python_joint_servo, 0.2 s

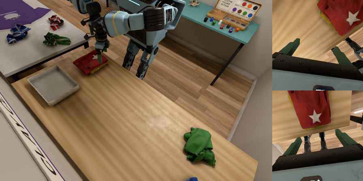R joints 101 34 -90 125 -94 90 -89, 349 -106 215, -1 0 -100, 0 -100 0, 110. L joints 123 22 -116 101 104 -68 18, 449 81 217, -1 -1 -100, -82 -57 1, 110. Torso joints 484. Base. Camera 911 729 844, -51 -37 -78, -68 73 10
right.servo_j([1.770, 0.591, -1.571, 2.174, -1.634, 1.573, -1.558])
right.gripper.move(0.110)
left.servo_j([2.155, 0.381, -2.029, 1.771, 1.819, -1.187, 0.307])
left.gripper.move(0.110)
torso.move(0.484)
base.move(0.000, 0.000, 0.000)

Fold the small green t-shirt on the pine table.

right.servo_j([1.770, 0.589, -1.571, 2.173, -1.634, 1.574, -1.557])
left.servo_j([2.155, 0.383, -2.029, 1.772, 1.819, -1.186, 0.306])
base.move(-0.001, 0.024, -0.002)
